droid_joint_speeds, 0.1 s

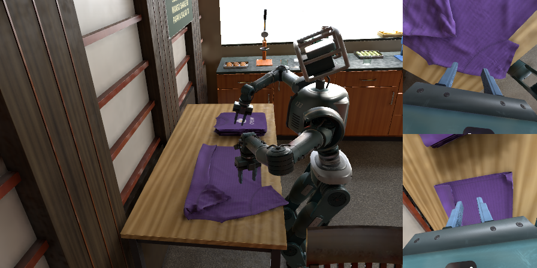R joints 99 73 -104 125 -102 75 -37, 414 -296 984, 26 0 -97, -97 -2 -26, 33. L joints 98 59 -111 130 83 -76 7, 346 214 942, 4 -1 -100, -90 -43 -3, 55. Torso joints 425. Base. Camera 296 1410 1811, 18 -87 -46, -98 -16 -7

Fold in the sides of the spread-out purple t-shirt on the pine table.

[0.00, 0.00, 0.00, 0.00, 0.00, 0.00, 0.00, 0.70, 0.05, 0.07, 0.03, 0.10, 0.13, -0.10, -0.64, 0.50, 0.000, 0.000, 0.000, 0.00]
